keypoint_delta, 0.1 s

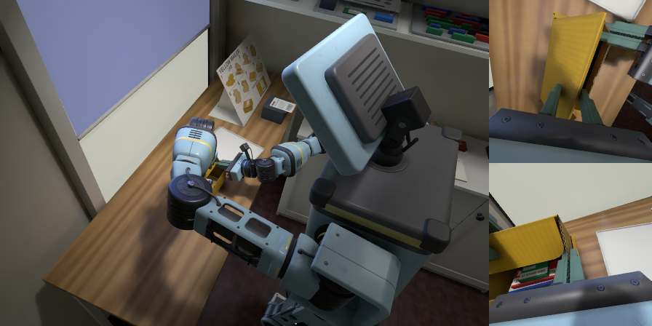R -30 890 792, -85 34 40, 44 2 90, 2. L -95 838 701, -8 100 4, 92 9 -38, 34. Base. Camera 987, 6 74 67, 100 -8 0

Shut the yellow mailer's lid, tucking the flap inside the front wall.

R499497500503503504499503495 L500508500496499499504500495 B500500500
